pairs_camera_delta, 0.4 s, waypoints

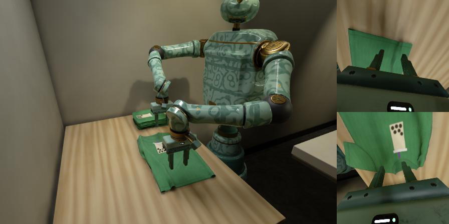R -33 63 970, -1 92 40, -93 14 -34, 47. L 38 196 684, -1 91 40, -93 14 -34, 48. Base. Camera 560, 0 -92 -40

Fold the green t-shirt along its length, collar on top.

R: position x=+0 y=+0 z=+0 rotation rx=-0.3 ry=+0.0 rz=+0.0 | L: position x=+0 y=+0 z=+0 | base forward=-43 left=-31 turn_left=+0.0
